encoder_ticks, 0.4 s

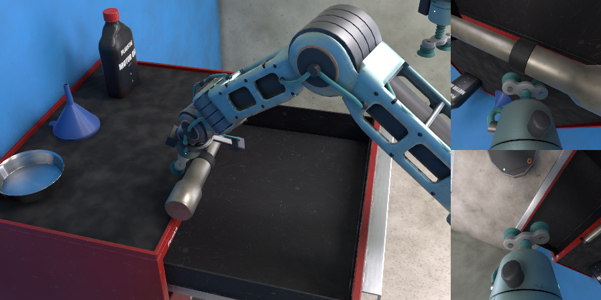R joints 152 -6 57 83 56 -66 2, 456 36 1239, 0 0 -100, 0 100 0, 40. L joints 133 21 -14 85 -7 -13 22, 674 478 1010, 53 6 -84, -61 72 -33, 40. Torso joints 688. Camera -143 787 1712, 70 -35 -62, -48 -88 -4
3780,1977,2701,2996,2688,1299,2065,40,3556,2289,1893,3020,1970,1901,2301,40,688

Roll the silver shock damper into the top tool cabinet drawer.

3779,1977,2700,2995,2688,1298,2064,40,3672,2255,1877,3083,1990,1851,2310,40,688
